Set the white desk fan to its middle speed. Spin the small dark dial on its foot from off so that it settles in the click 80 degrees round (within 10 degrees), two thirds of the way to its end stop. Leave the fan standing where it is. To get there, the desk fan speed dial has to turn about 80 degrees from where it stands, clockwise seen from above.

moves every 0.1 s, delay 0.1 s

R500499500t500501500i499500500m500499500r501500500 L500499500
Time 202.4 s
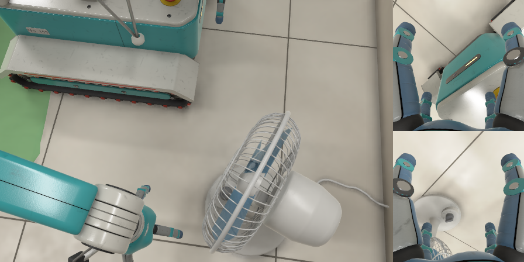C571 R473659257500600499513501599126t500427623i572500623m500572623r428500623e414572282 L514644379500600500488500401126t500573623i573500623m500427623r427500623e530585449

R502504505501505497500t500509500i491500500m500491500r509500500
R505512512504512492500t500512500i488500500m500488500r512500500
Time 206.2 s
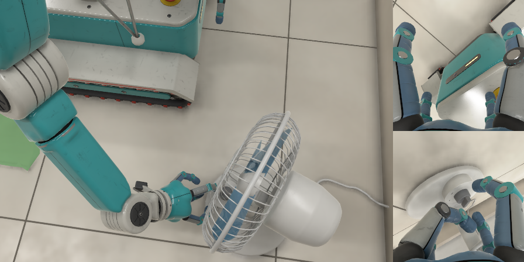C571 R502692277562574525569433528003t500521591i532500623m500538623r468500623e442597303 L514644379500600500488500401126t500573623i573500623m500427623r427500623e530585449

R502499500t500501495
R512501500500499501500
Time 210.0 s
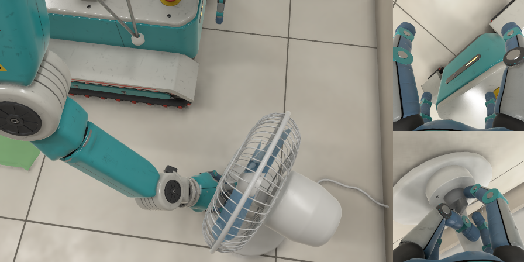C571 R515696279563578507577437508001t500523585i518500624m500538623r480500625e445595296 L514644379500600500488500401126t500573623i573500623m500427623r427500623e530585449

R500499503500519500500i488500495
R500499503500519499500
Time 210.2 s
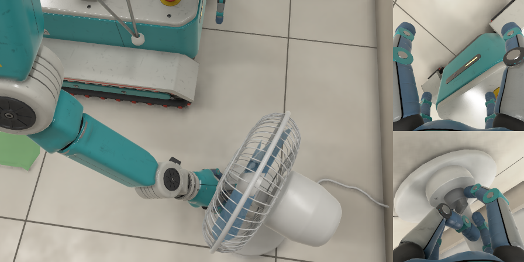C571 R515696279563578499578437499001t500523585i519500624m500538623r480500625e444595297 L514644379500600500488500401126t500573623i573500623m500427623r427500623e530585449

R500499503500520499500
R500499503500520499500
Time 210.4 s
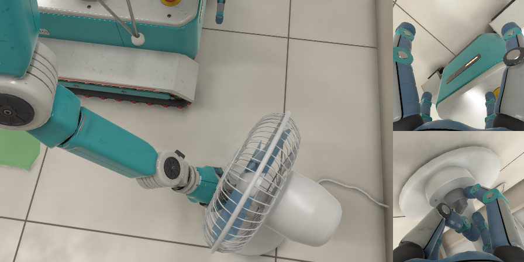C571 R515696280563577490576436489001t500523585i518500624m500538623r479500625e443595299 L514644379500600500488500401126t500573623i573500623m500427623r427500623e530585449

R500499503500519499500
R500499502500519498500e500505513
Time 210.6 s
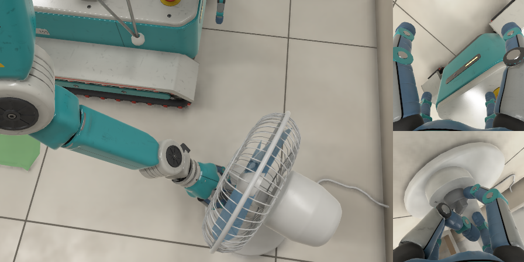C571 R515696280561577481573436478001t500523585i518500624m500538623r479500625e443595297 L514644379500600500488500401126t500573623i573500623m500427623r427500623e530585449

R501499502500520498500
R500499502499520498500
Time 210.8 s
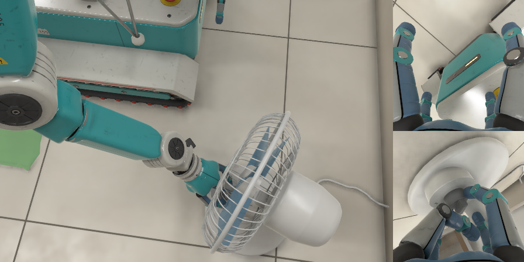C571 R515696280559576473569435468001t500523585i518500624m500538623r479500625e443596299 L514644379500600500488500401126t500573623i573500623m500427623r427500623e530585449

R501499502498519497500
R501499502498519497500
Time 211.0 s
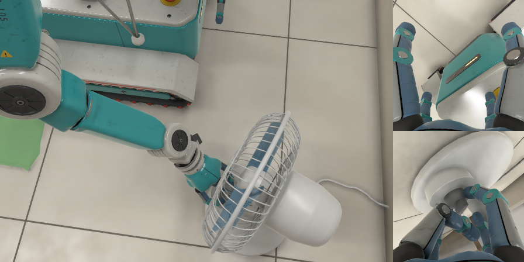C571 R515696280556575464563433459001t500523585i518500624m500538623r479500625e443597303 L514644379500600500488500401126t500573623i573500623m500427623r427500623e530585449

R501499502498520497500
R501499502498520497500
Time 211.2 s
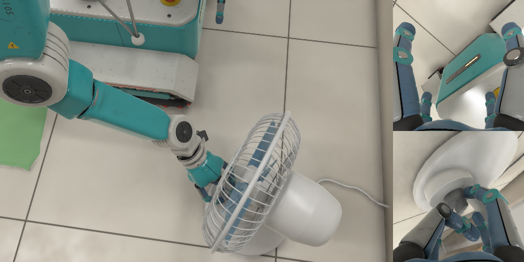C571 R516696280550572453553431450001t500523585i518500624m500538623r479500625e446599310 L514644379500600500488500401126t500573623i573500623m500427623r427500623e530585449

R501499501497519497500
R501499501497519498500
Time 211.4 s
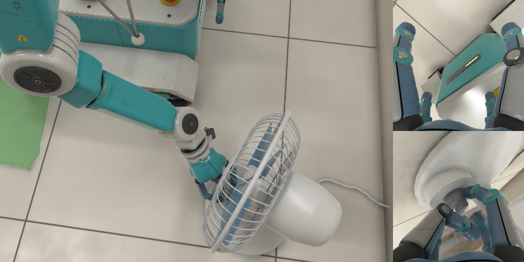C571 R516696280545570445544429445001t500523585i518500624m500538623r480500625e448600314 L514644379500600500488500401126t500573623i573500623m500427623r427500623e530585449

R501499501497515498500
R501499501499508499500
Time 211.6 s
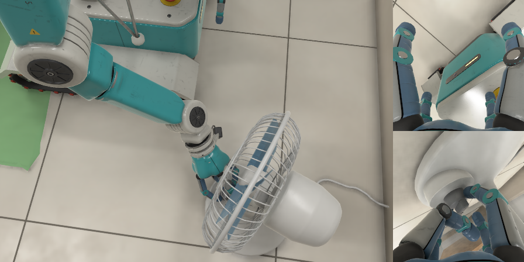C571 R516696280539569439537428442001t500523585i518500624m500538623r480500625e450601316 L514644379500600500488500401126t500573623i573500623m500427623r427500623e530585449

hold
R500498500
